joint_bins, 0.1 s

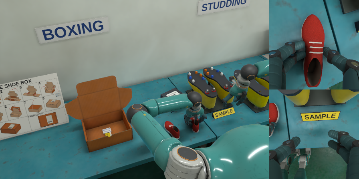R joints 141 89 -117 132 -89 65 -22, 437 -250 139, 25 0 -97, -1 -100 0, 55, tips 0 -37 145, 12 35 147, -12 36 147. L joints 102 35 -78 101 -111 69 -19, 484 -78 29, 23 -26 -94, -38 -91 16, 32, tips 0 24 146, 12 -26 147, -12 -24 147. Torso joints 413. Base. Camera -301 485 949, 77 -22 -59, -32 -95 -6

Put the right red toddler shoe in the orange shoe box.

128 128 128 128 128 128 128 111 128 128 128 128 128 128 128 128 128 130 131 130 131 132 130 127 32 128 128 128 128 128 128 128 129 128 128 128 128 128
